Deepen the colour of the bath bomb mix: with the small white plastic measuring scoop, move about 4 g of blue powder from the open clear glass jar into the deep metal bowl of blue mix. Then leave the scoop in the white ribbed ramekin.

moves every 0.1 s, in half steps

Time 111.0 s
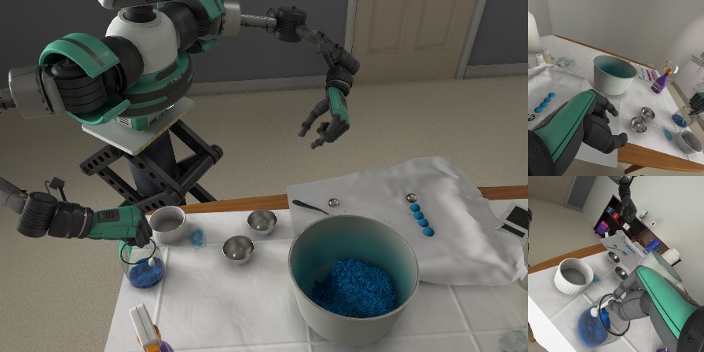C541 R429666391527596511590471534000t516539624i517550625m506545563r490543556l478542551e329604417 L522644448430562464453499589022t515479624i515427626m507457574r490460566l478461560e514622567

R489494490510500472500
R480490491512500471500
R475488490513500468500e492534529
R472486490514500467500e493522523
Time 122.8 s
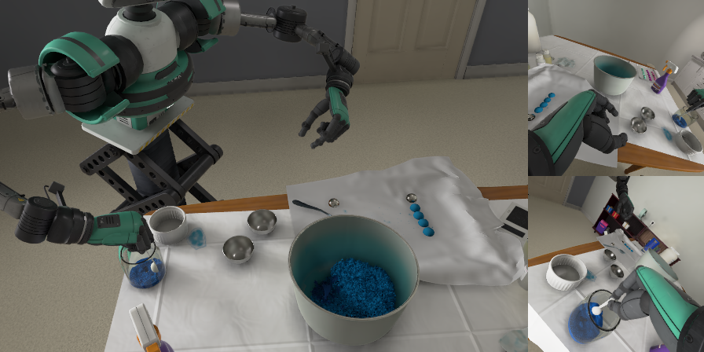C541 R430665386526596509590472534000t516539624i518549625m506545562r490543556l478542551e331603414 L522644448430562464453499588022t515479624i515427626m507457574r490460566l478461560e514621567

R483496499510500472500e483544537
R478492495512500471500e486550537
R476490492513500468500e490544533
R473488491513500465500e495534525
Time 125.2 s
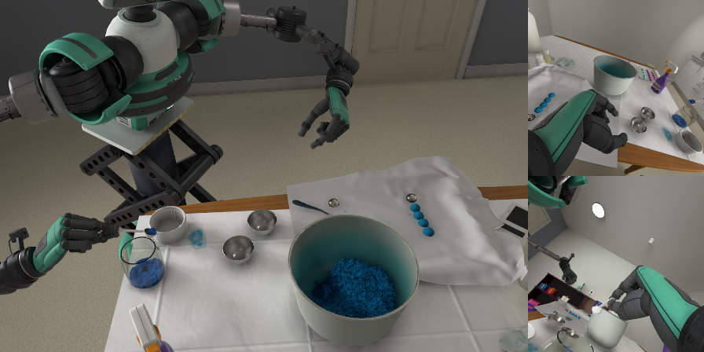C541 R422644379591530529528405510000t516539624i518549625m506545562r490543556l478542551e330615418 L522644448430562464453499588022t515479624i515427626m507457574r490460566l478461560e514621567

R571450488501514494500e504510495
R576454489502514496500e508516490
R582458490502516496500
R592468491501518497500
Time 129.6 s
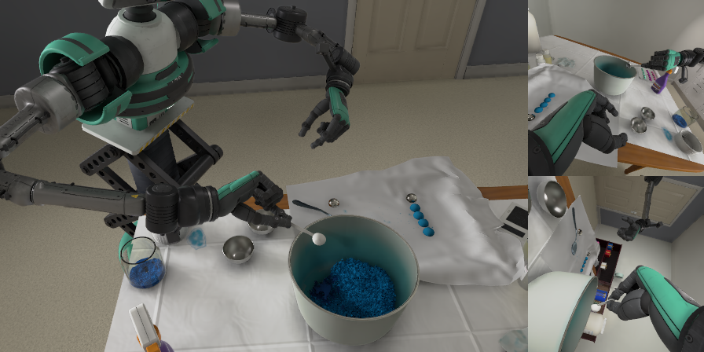C541 R503634376587542475535481592000t518537625i520547624m506545562r490543556l478542551e373604378 L522644448430562464453499588022t515479624i515427626m507457574r490460566l478461560e514621567

R458468508594532499500
R451470505593530504500
R449474502593528507500
R448480500590526507500e442518535
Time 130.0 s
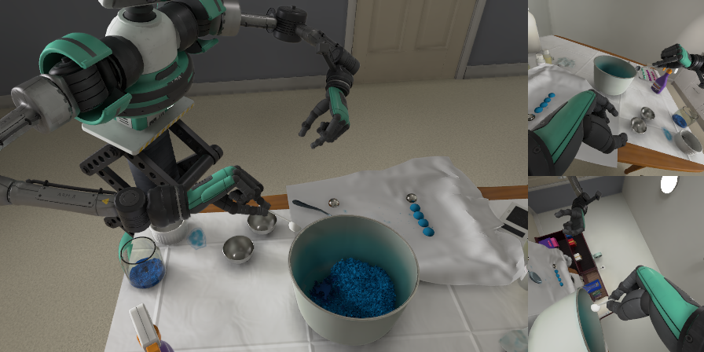C541 R493628378582556491553430549000t518537625i520547624m506545562r490543556l478542551e361606383 L522644448430562464453499589022t515479624i515427626m507457574r490460566l478461560e514621567

R443492503577520505500e439520539
R437502512558512505500
R426512526535498506500
R419520537513488506500
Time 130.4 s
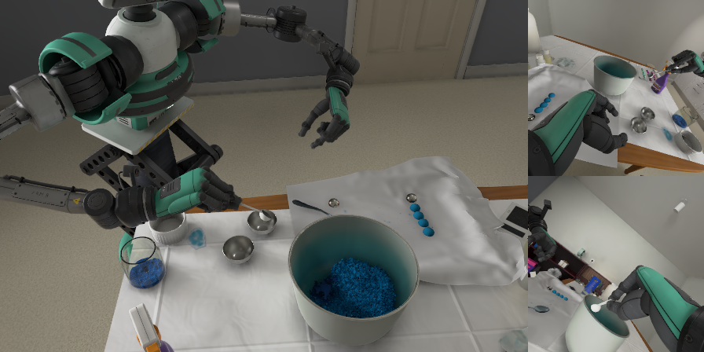C541 R479628381580559511559420510000t518537625i520547624m506545562r490543556l478542551e348609392 L522644448430562464453499588022t515479624i515427626m507457574r490460566l478461560e514621567

R417524541503482505500
R418526543499478506500
R419526545498478504500e459488550
R419526545498478504500e460488552
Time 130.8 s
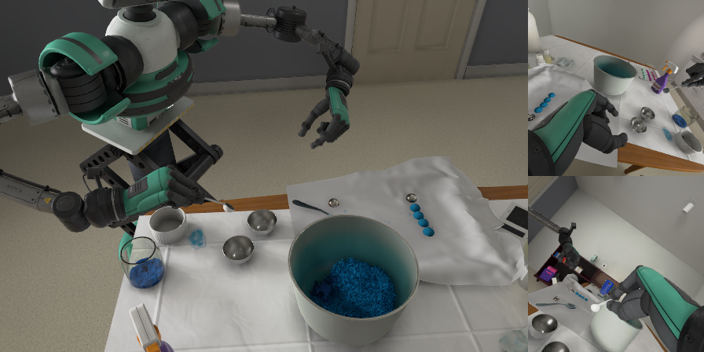C541 R461634391576562521559421517000t518537625i520547624m506545562r490543556l478542551e337605404 L522644448430562464453499589022t515479624i515427626m507457574r490460566l478461560e514621567

R418526546498478504500e466482550
R418524546499478506500e470478550
R419528545499478506500e474478548
R422530545497480507500e478478547
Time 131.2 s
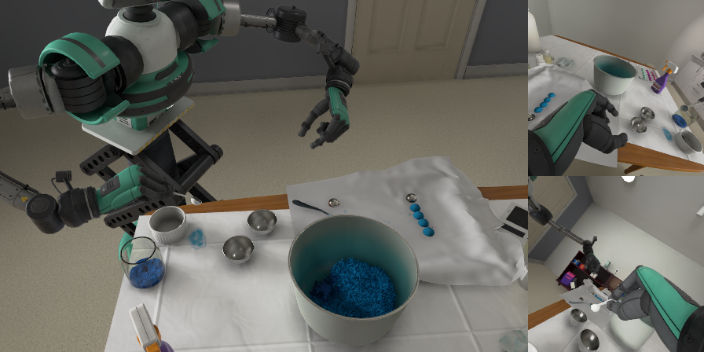C541 R444639401570564531559423526000t518537625i520547624m506545562r490543556l478542551e330601415 L522644448430562464453499589022t515479624i515427626m507457574r490460566l478461560e514622567

R430536543497484507500
R435544539495488508500
R444552536495492508500
R452554533495496508500e500466514
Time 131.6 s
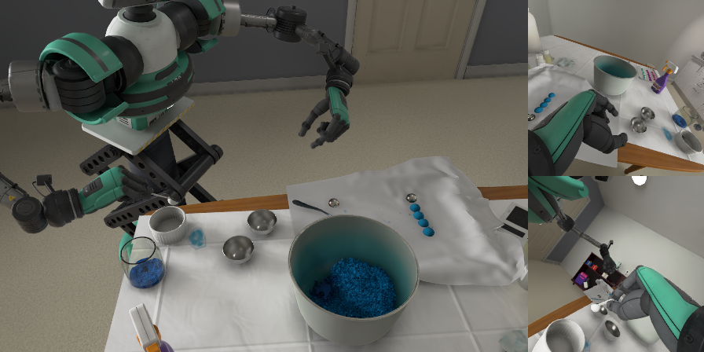C541 R430648409565568535560427532000t518537625i520547624m506545562r490543556l478542551e326597424 L522644449430562464453499589022t515479624i515427626m507457574r490460566l478461560e514621567

R464544525495496508500e506460498
R476528515e508464490
R488514508e506478491
R495506503498500501500
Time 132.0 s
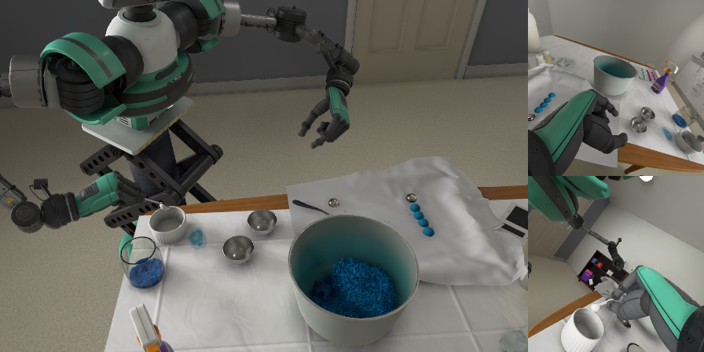C541 R425655413562571534562429534000t518537625i520547624m506545562r490543556l478542551e328590423 L522644448430562464453499588022t515479624i515427626m507457574r490460566l478461560e514621567

Rt505521492i500489495
hold
hold
R501506497501500502500i501490496
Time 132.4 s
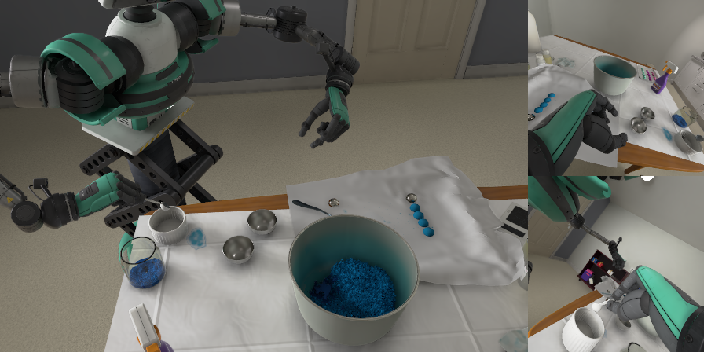C541 R425656413562571533562430534000t518537625i518548624m506545562r490543556l478542551e328589424 L522644448430562464453499589022t515479624i515427626m507457574r490460566l478461560e514622567

R501516494499500503500
R501528494499500503500
R501538494498498504500
R500544496
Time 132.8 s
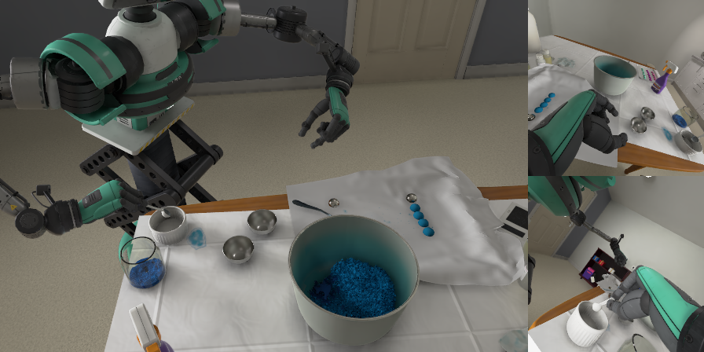C541 R425661412560573533564432535000t518538625i517549625m506545562r490543556l478542551e329591419 L522644448430562464453499588022t515479624i515427626m507457574r490460566l478461560e514622567

R499544498
R498536501e501522487
R498526501e500520493
R500516500e502508492
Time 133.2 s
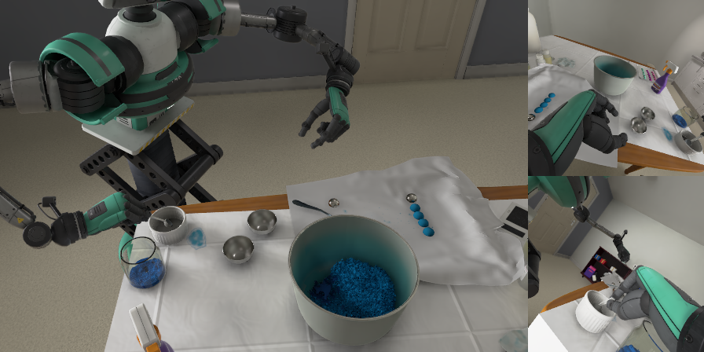C541 R425669412560573533564432535000t518538625i517549625m506545562r490543556l478542551e330596416 L522644448430562464453499588022t515479624i515427626m507457574r490460566l478461560e514621567

R500510500t504520492
hold
hold
hold
hold
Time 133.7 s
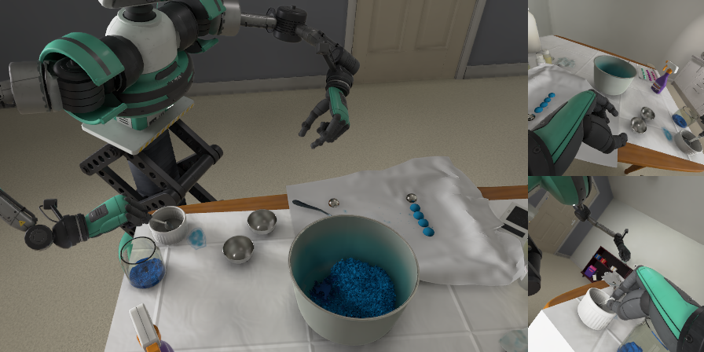C541 R425671412559573533564432535000t518538625i517549625m506545562r490543556l478542551e331596414 L522644448430562464453499588022t515479624i515427626m507457574r490460566l478461560e514621567

Rt502516494i501491496
Rt501506498i501496499
Rt500499500i500501500
Rt501499500
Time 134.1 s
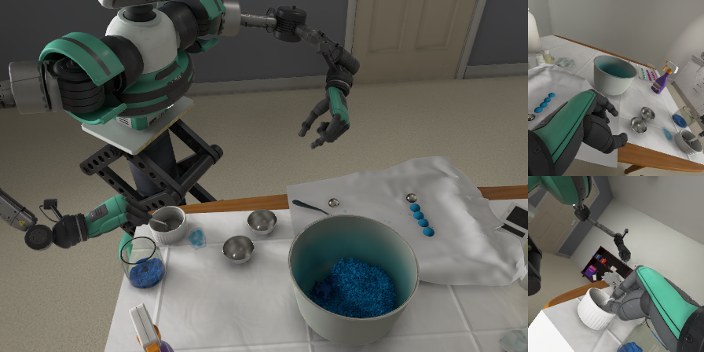C541 R425671412559573533564432535000t517536625i517550625m506545562r490543556l478542551e331596415 L522644448430562464453499588022t515479624i515427626m507457574r490460566l478461560e514621567

Rt501499500i500502501
Rt501499500i500504501
Rt501496499i499508501m500500501r500500501l500500501
Rt499490499i497520501m500499505r500498503l500499504
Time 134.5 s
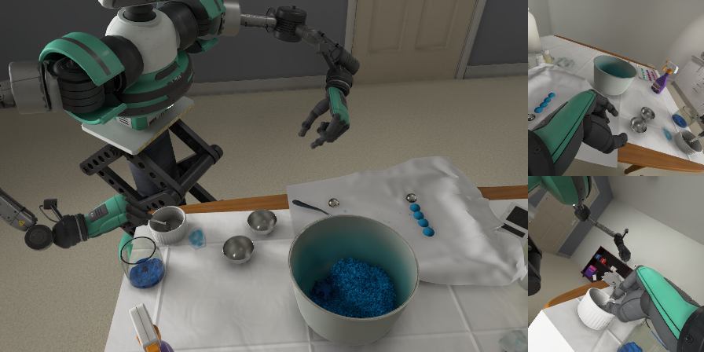C541 R425671412559573533564432535000t518533625i517551626m506545563r490543557l478541551e331596415 L522644448430562464453499588022t515479624i515427626m507457574r490460566l478461560e514621567

Rt498485499i497524500m500498507r500497504l500499503
Rt498483500i499520499m500498508r500497504l501498505
Rt499485500i500514499m500499504r500499506l501500503
Rt499492500m500499503l500500503
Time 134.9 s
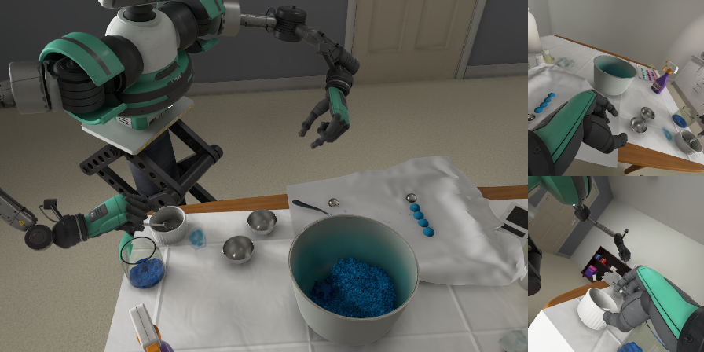C541 R425671412559573533564432535030t516515624i515576626m506543571r490540563l478540557e330596415 L522644448430562464453499588022t515479624i515427626m507457574r490460566l478461560e514621567

Rt500498500i500503500m500501503l500500502
Rt500502500r500500502
Rm500501502l501500501
Rl501500501
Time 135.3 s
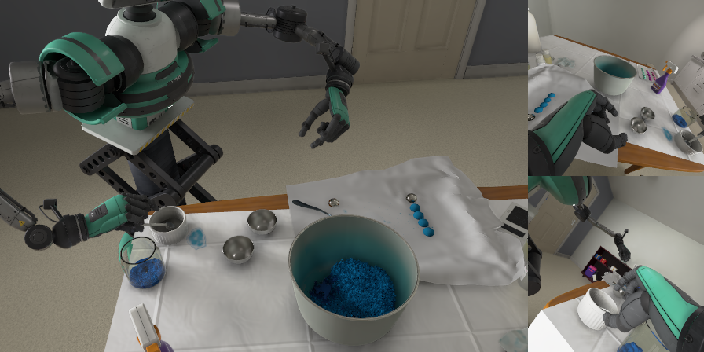C541 R425671412559573533564432535031t516515624i515578626m506544574r490540566l478540558e330596415 L522644448430562464453499588022t515479624i515427626m507457574r490460566l478461560e514621567

hold
hold
Rl500499501
hold
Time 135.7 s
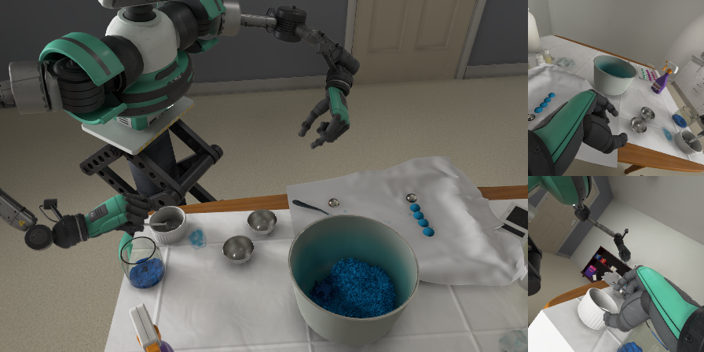C541 R425671412559573533564432535030t516516624i515578626m506544574r490540566l479539559e330596414 L522644448430562464453499588022t515479624i515427626m507457574r490460566l478461560e514621567

hold
hold
hold
R496494498
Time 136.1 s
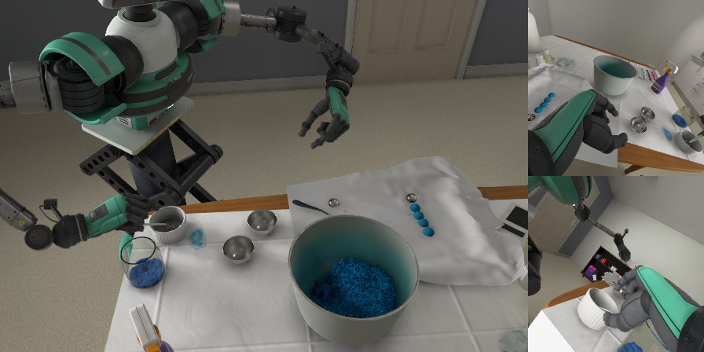C541 R425670412559573533564432535030t516516624i515578626m506544574r490540566l478539560e331596415 L522644448430562464453499588022t515479624i515427626m507457574r490460566l478461560e514621567

R491488497
R486482493
R481476489
R478464488
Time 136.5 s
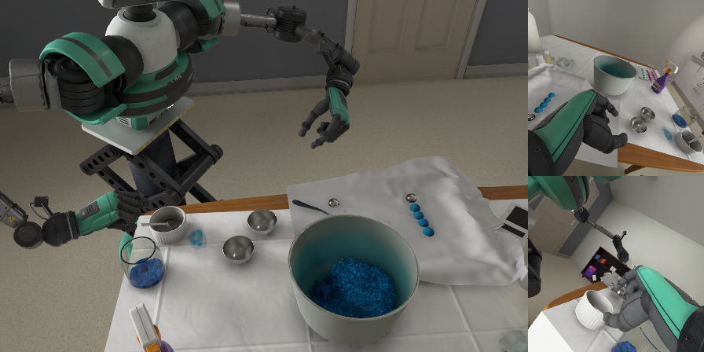C541 R421666410559573533564432536030t516516624i515578626m506544574r490540566l478539560e329593417 L522644448430562464453499588022t515479624i515427626m507457574r490460566l478461560e514621567

R478452488
R478436488
R480422487e499450539
R481418489e502448539
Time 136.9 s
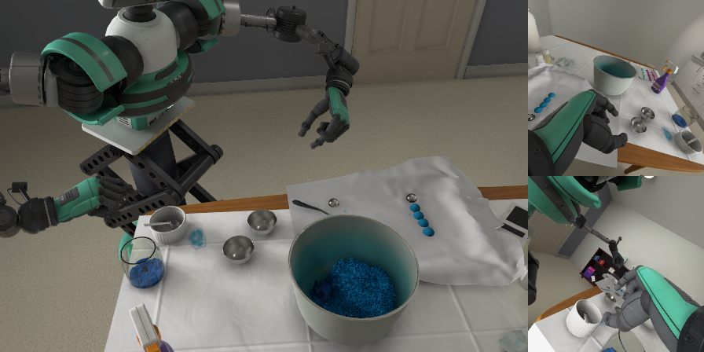C541 R416652407559574533564432536030t516516624i515578626m506544574r490540566l478539560e328585425 L522644448430562464453499589022t515479624i515427626m507457574r490460566l478461560e514621567

R482420490502500499500e514436529
R486440493e529422505
R492466495e548414479
R496480498e577400458
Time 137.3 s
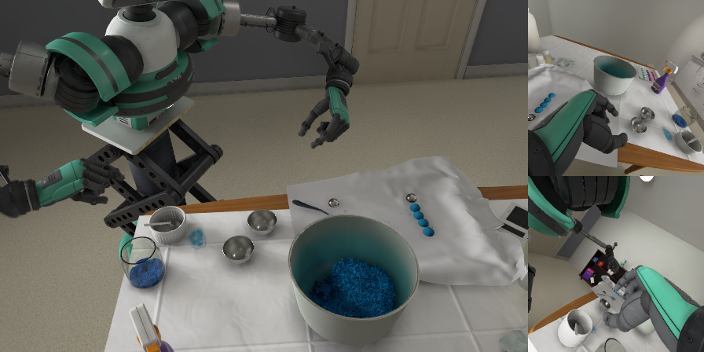C541 R413640406559574533564432536030t516516624i515578626m506544574r490540566l478539560e334569427 L522644449430562464453499588022t515479624i515427626m507457574r490460566l478461560e514621567

R499488498e581416455
R502496499502502499500e547458473
Re512492490
hold
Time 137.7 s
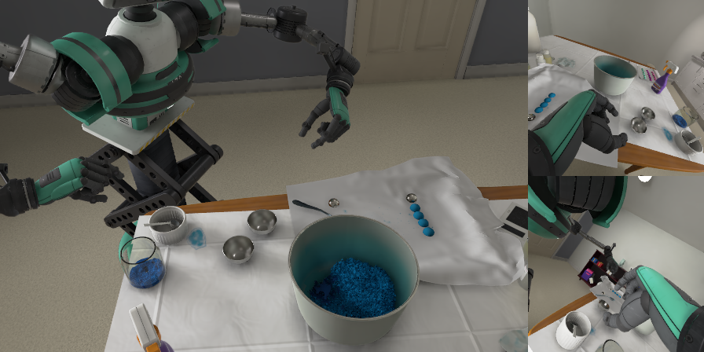C541 R414640405560573533564432535030t516516624i515578626m506544574r490540566l478539560e345557421 L522644448430562464453499588022t515479624i515427626m507457574r490460566l478461560e514621567

hold
R500498500
hold
hold
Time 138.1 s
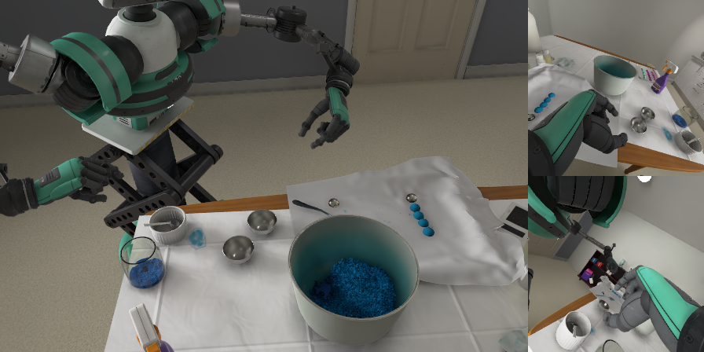C541 R414639405560573533564432535030t516516624i515578626m506544574r490540566l478539560e345557421 L522644448430562464453499589022t515479624i515427626m507457574r490460566l478461560e514621567

hold
hold
hold
R500500500
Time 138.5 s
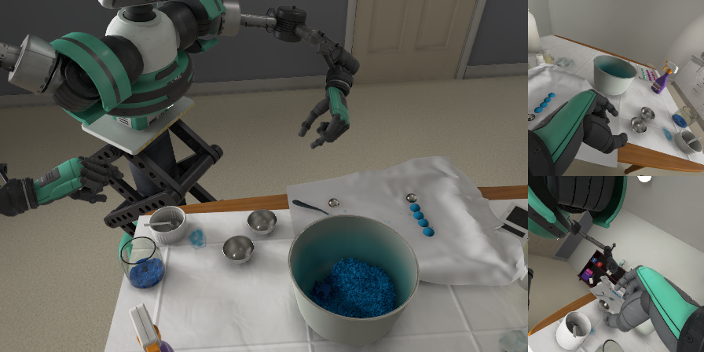C541 R414639405560573533564432535030t516516624i515578626m506544574r490540566l478539560e345557421 L522644448430562464453499588022t515479624i515427626m507457574r490460566l478461560e514621567

hold
hold
hold
hold
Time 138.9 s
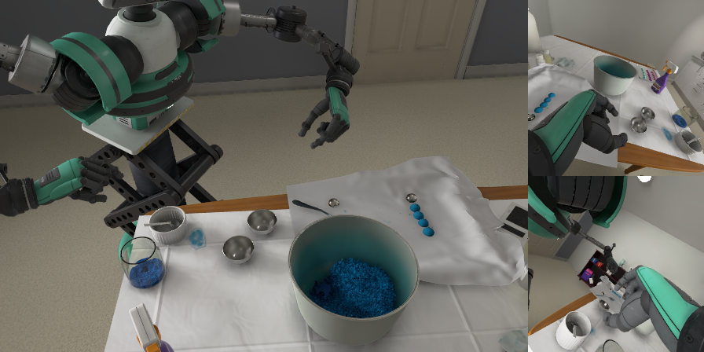C541 R414639405560573533564432535030t516516624i515578626m506544574r490540566l478539560e345557421 L522644448430562464453499588022t515479624i515427626m507457574r490460566l478461560e514621567

done
